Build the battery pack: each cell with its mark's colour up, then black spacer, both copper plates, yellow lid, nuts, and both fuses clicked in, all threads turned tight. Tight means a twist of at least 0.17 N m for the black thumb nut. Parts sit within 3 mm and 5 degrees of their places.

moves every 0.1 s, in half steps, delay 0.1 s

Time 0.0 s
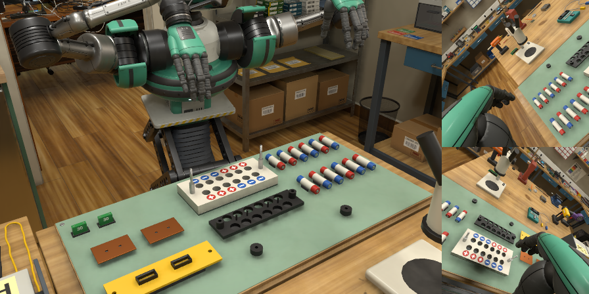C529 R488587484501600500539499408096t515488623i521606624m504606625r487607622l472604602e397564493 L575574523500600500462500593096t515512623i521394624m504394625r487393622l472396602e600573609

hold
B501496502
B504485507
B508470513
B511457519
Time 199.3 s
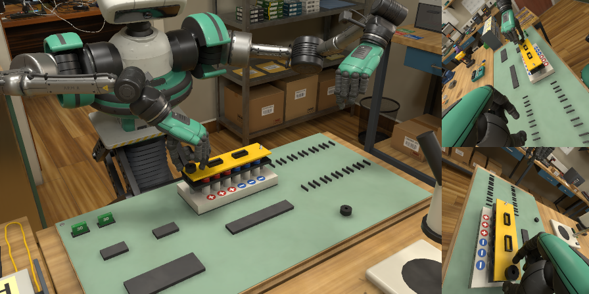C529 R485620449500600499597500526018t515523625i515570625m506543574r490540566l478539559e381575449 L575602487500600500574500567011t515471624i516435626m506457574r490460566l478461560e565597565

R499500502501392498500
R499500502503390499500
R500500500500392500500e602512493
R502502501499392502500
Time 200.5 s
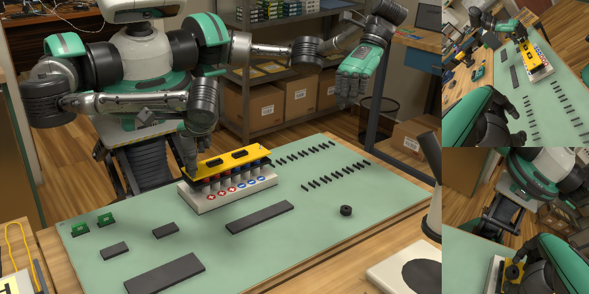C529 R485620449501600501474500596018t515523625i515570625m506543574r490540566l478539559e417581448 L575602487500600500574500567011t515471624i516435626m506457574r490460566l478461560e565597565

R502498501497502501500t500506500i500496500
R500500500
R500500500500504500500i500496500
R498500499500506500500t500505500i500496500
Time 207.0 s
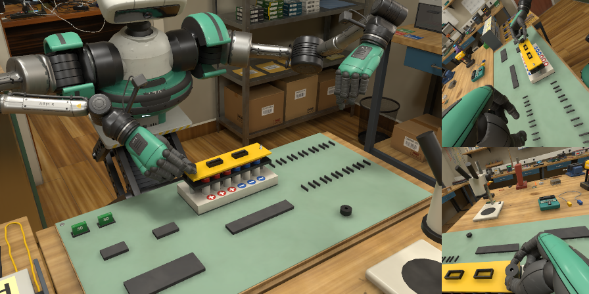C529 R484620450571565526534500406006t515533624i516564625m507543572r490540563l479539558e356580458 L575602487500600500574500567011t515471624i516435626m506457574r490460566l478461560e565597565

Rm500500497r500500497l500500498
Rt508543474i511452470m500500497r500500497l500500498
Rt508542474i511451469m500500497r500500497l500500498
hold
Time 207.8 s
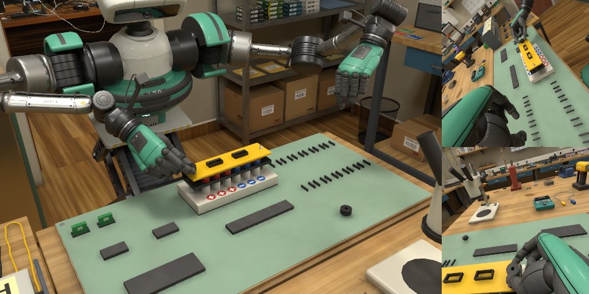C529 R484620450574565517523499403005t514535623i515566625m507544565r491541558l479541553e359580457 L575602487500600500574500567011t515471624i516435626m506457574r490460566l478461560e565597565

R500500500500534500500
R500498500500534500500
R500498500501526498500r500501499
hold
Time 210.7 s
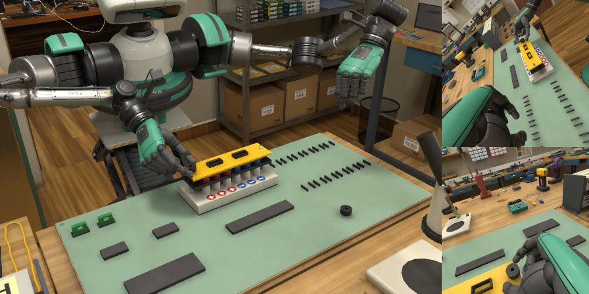C529 R484621450576565503504500400020t515522624i515572625m506543573r490540564l479539557e364580454 L575602487500600500574500567011t515471624i516435626m506457574r490460566l478461560e565597565

R499498493500450500500l500500502e450508529
R498498495499468497500
R499496497
hold
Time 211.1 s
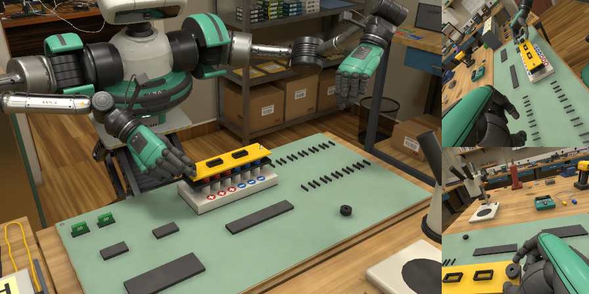C529 R484620450572565524532499405020t515522624i515572625m506543574r490540566l479539560e357581458 L576602487500600500574500567011t515471624i516435626m506457574r490460566l478461560e565597565

hold
Rt500501500i500498500
Rt500504500i500496500
hold
Ri500496500
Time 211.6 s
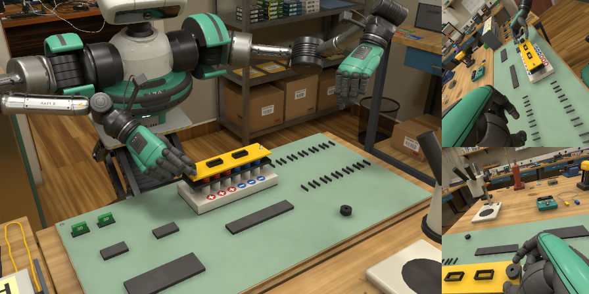C529 R484620450572565524532499405017t515524624i515570625m506543574r490540566l479539560e357581458 L575602487500600500574500567011t515471624i516435626m506457574r490460566l478461560e565597565

Rt500503500i500496500
Ri500496500
Rt500503500i499501500
Rt500503501
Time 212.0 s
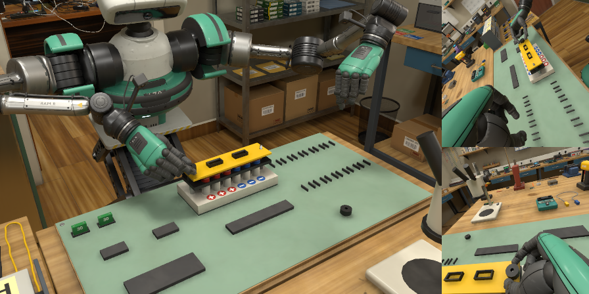C529 R484620449572565524532499405012t515528624i515567626m506543574r490540566l479539560e357581458 L575602487500600500574500567011t515471624i516435626m506457574r490460566l478461560e565597565

Ri500501500
Rt500504500
Rt500506500
Rt501510497i501491498
Rt503528488i504472489m500500497r500500497l500500498
Rt506543475i508458477l501500497
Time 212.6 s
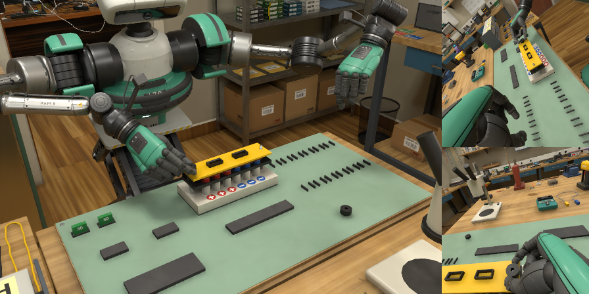C529 R484620450572565524532500405008t515532625i516567625m506543574r490540566l479539560e357581458 L575602487500600500574500567011t515471624i516435626m506457574r490460566l478461560e565597565

Rt507547471i509455473m500500497r500500497
Rm500500497r500500497l501501497
Rm500500497
Rt506544472m500500497r500500497l500500498
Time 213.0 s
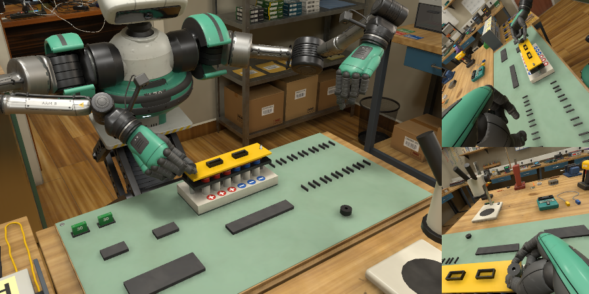C529 R485620450572565524532500405005t516535624i516566624m506543570r490540562l479540556e357581458 L576602488500600500574500567011t515471624i516435626m506457574r490460566l478461560e565597565

Rt506544473i509455473m500500497r500500497l500500498
R496498496500502500500
R496498496500512500500t506543473m500500497r500501497l500501498
R495498497502524501500
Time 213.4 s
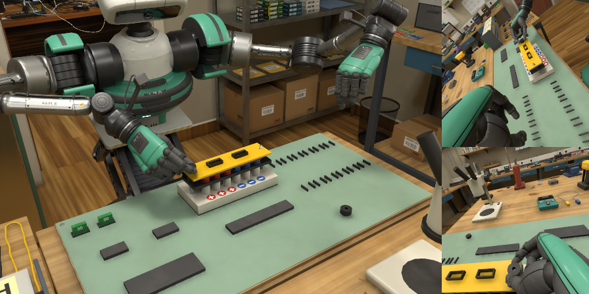C529 R485620450572565523531500405005t516535623i516566624m506543566r491540559l479540553e357581458 L576602487500600500574500567011t515471624i516435626m506457574r490460566l478461560e565597565

R495498497500530500500
R495498497500530500500m500501498r499501499l500501499
R494498499500532500500
R494498499500530500500e539484484
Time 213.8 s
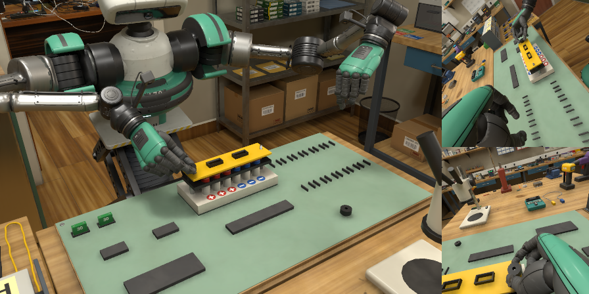C529 R485620451575565509512500401005t515536623i516566625m506544563r490542557l479541552e363580454 L576602488500600500574500567011t515471624i516435626m506457574r490460566l478461560e565597565

R495498497500520500500m500501499r500501499l500501499
hold
hold
R491498496500514500500
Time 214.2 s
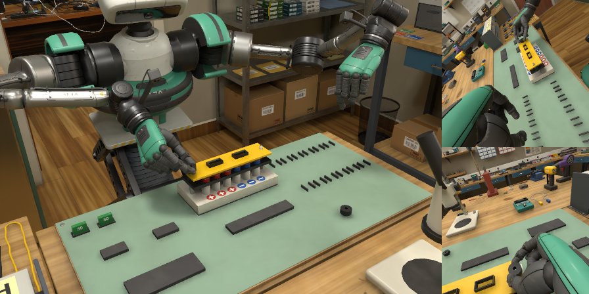C529 R485620451576565501501501400005t514536623i516567625m506545562r490542556l478542551e367579453 L576602487500600500574500567011t515471624i516435626m506457574r490460566l478461560e565597565

R492498498499522502500
R492498498497518501500
Rt509541474i509454472r500501500
hold
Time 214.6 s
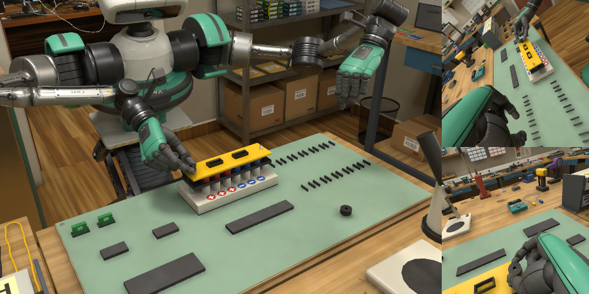C529 R485620451576565494492500400004t514537623i516567625m506545562r490542556l478542551e372578451 L576602487500600500574500567011t515471624i516435626m506457574r490460566l478461560e565597565

hold
R493498496500512500500
R492498498500520500500
R492496498500524500500
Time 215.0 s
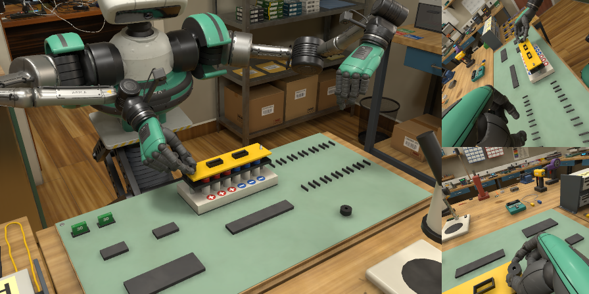C529 R485620451575565490487500401005t515536623i516567625m506545562r490543556l478542551e375577450 L576602487500600500574500567011t515471624i516435626m506457574r490460566l478461560e565597565

R492496498500524500500
R492496498500516500500
hold
hold
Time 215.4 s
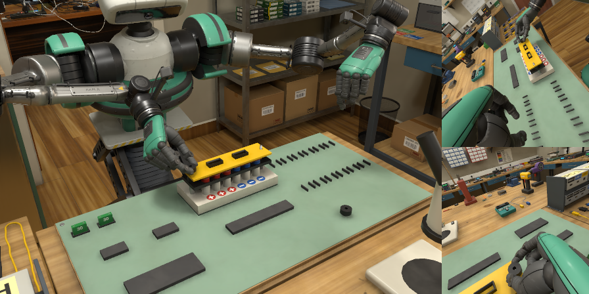C529 R485620451574565482476500403005t515536623i516567625m506545562r490543556l478542551e381577448 L576602487500600500574500567011t515471624i516435626m506457574r490460566l478461560e565597565

Rt505533483i506463482
Rt502512496i502486496
Rt500499500i500501500
Ri500502500
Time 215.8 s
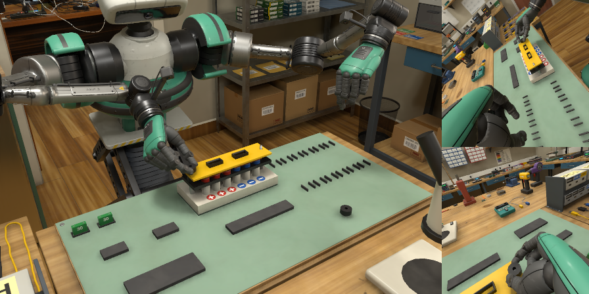C529 R485620450574565482476500403007t515534624i516566625m506545562r490543556l478542551e381577448 L576602487500600500574500567011t515471624i516435626m506457574r490460566l478461560e565597565

Rt500501499i500502500
Rt500501499i500502500
Rt500496499i500505500m500499502r500499501l500499501
Rt500491500i499505500m500499506r500500503l501497503
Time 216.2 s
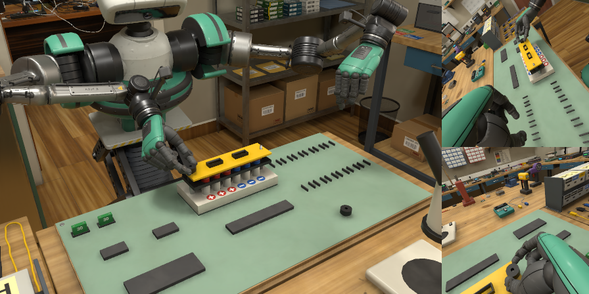C529 R485620450574565481475500403012t515530624i516570625m506545562r490543556l478542551e380576448 L576602487500600500574500567011t515471624i516435626m506457574r490460566l478461560e565597565

Rt500490500r500498506l501497504
R499500502t500494501i499500501m500500506r500499503l501499505
Rt500499501i500498501m500500506r500497504l500500503
Ri500497500r500498504l500500502
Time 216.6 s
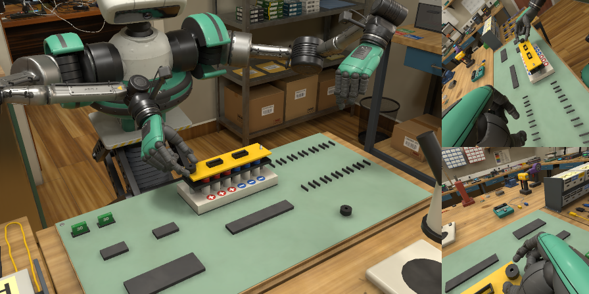C529 R484620450574565481475500403023t515521624i515574625m506544569r490541561l479539556e380576448 L575602487500600500574500567011t515471624i516435626m506457574r490460566l478461560e565597565

Rm500499503l500500502
Rm500500502
Rr500501502l500500502
R499494497499500502500t500501500 L500502496500496500500t500503500i499498500
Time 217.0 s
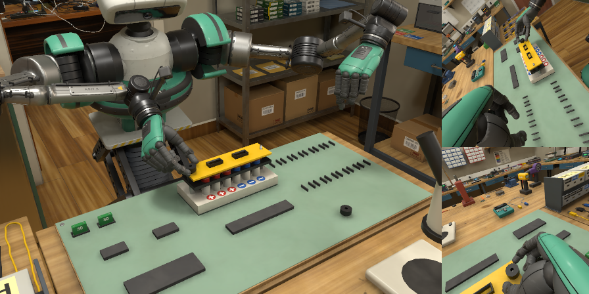C529 R484620450574565481475500403020t515522625i515571625m506544574r490540565l478539558e381576448 L575602487500600500574500567011t515471624i516435626m506457574r490460566l478461560e565597565

R495472484498492508500 L495518470500478500500t500506500i499494500
R487454469496484518500 L490536444500458500500
R475460452493476528500 L486544430500446500500
R465478445491472536500 L487544428498442499500
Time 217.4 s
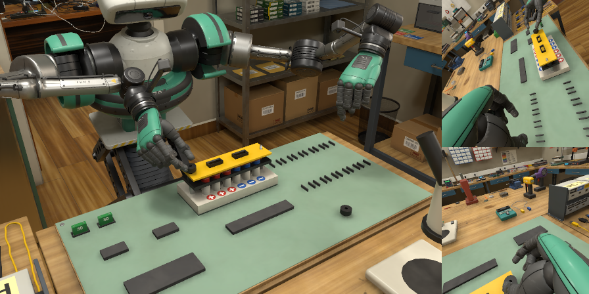C529 R482614444567573486485494401019t515523625i515571625m506544574r490540566l478539559e372574452 L574609478500600501555499583019t515477624i515429626m506457574r490460566l478461560e565600564

R453490450490468538500 L488542429498442499500
R444494461490466538500 L487542431498442499500
R437496469489466539500 L487542433498442499500
R435496474491468540500 L488542434498442499500e495508479
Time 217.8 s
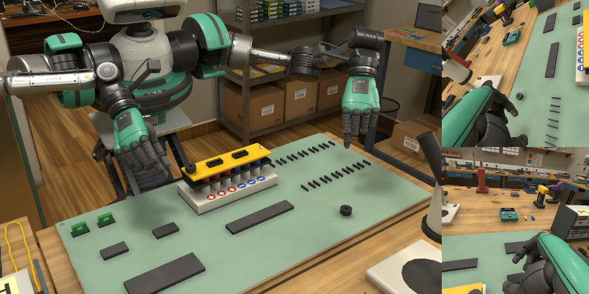C529 R470613436547588494511487402019t515523625i515571625m506544574r490540566l478539559e358576458 L571618463500600501516499599020t515477624i515429626m506457574r490460566l478461560e564604562

R436496477491468540500 L488540434498444499500
R433500478489468539500 L489540432498444499500
R427508481489468539500 L488544429498442499500
R421516488491468536500 L487546427499442497500
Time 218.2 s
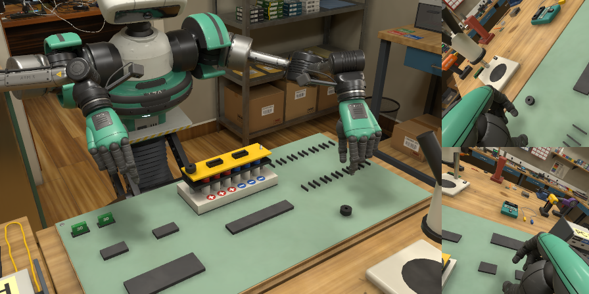C529 R454613431521598494537487408019t515523625i515571625m506544574r490540566l478539559e349580464 L569627449499600500476500597020t515477624i515429626m506457574r490460566l478461560e561606553

R423528497494474530500 L485548423499448497500
R430534505495482524500 L487546424499458497500
R456524507497490514500 L491528451498476499500
L497510483498490499500
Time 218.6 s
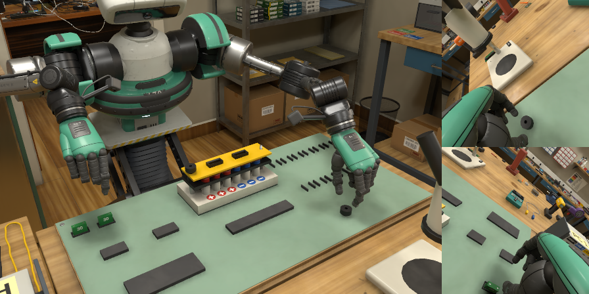C529 R440619431506600492552491415019t515523625i515571625m506544574r490540566l478539559e341586472 L566635435500600500449500586020t515477624i515429626m506457574r490460566l478461560e555608540

R499500502
hold
R500500500
hold
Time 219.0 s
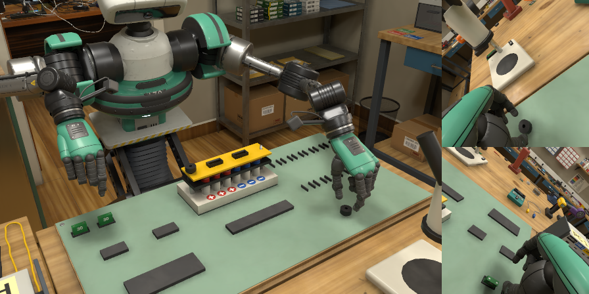C529 R440619431505600493552491415019t515523625i515571625m506544574r490540566l478539559e341587472 L566636435500600500448500586020t515477624i515429626m506457574r490460566l478461560e555608540

L499504497500494500500
L501512498500484500500
L503518499502476501500
L503518499502472501500
